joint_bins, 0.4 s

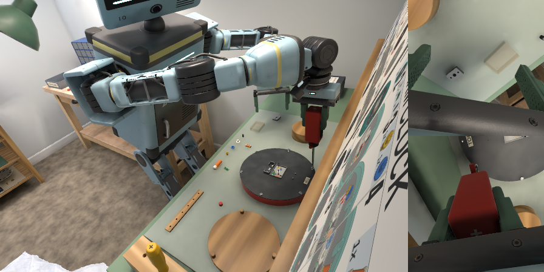R joints 114 -8 -99 46 -81 88 -33, 575 51 222, 5 -3 -100, -100 5 -5, 42. L joints 83 60 -75 130 77 -93 6, 358 248 129, 1 -1 -100, -88 -47 0, 110. Torso joints 476. Base. Camera 722 -583 651, -56 60 -57, 80 58 -18

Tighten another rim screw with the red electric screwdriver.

125 127 126 127 126 126 128 73 128 128 128 127 128 128 127 254 128 128 128 128
